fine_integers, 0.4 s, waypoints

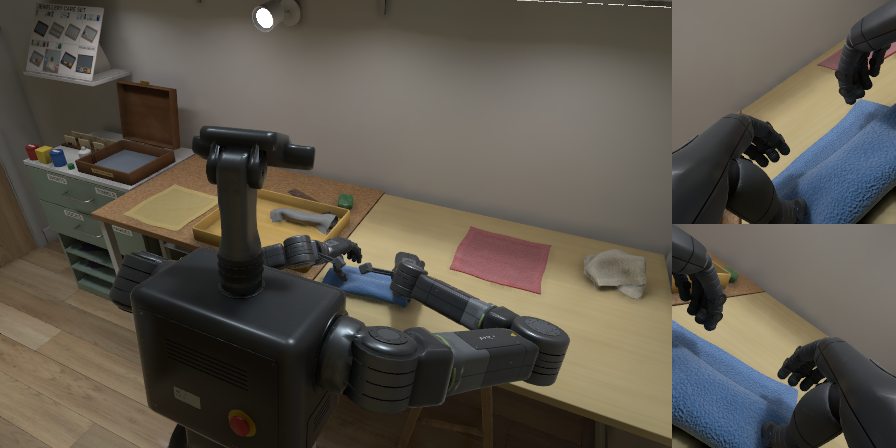R 575 -87 798, 33 20 -92, 92 16 37, 50, tips 15 14 124, 21 79 125, 4 79 125, -13 80 121, -28 82 110. L 568 48 798, 33 -20 -92, -92 15 -37, 50, tips 15 -14 125, 21 -79 125, 4 -79 125, -12 -80 121, -27 -82 109. Base. Camera -379 -359 1602, 76 36 -54, 43 -90 -1
57536,-8723,79816,18755,22854,5654,4987,1515,1435,12422,2138,7919,12539,385,7923,12541,-1278,8027,12143,-2760,8170,10956,56780,4825,79845,-18791,22807,-5686,5048,1491,-1396,12460,2083,-7949,12506,352,-7938,12504,-1225,-7993,12142,-2723,-8162,10899,0,0,0

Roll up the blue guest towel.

56126,-8618,80529,19383,23396,4891,7115,1510,241,12410,2138,9116,12540,385,9119,12542,-1280,9166,12143,-2765,9242,10812,55524,4940,80554,-19478,23382,-4957,7034,1490,-269,12461,2084,-9087,12507,352,-9127,12504,-1226,-9132,12143,-2724,-8988,10850,1,4,-1
